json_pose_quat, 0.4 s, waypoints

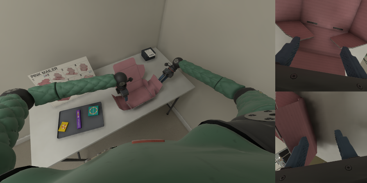R 681 -363 74, -21 68 -71, 21 -68 -71, 52. L 582 -14 116, 0 0 -100, -96 -29 0, 80. Base. Camera 132 -21 880, 51 -12 -85, -23 -97 0
{"right": {"position": [0.681, -0.363, 0.074], "rotation": [0.378, -0.914, -0.137, 0.057], "gripper": 0.052}, "left": {"position": [0.582, -0.014, 0.116], "rotation": [0.001, -0.803, 0.596, 0.002], "gripper": 0.080}, "base": [0.000, 0.000, 0.000]}

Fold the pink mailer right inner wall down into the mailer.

{"right": {"position": [0.681, -0.361, 0.075], "rotation": [0.377, -0.914, -0.137, 0.056]}, "left": {"position": [0.581, -0.011, 0.115]}}
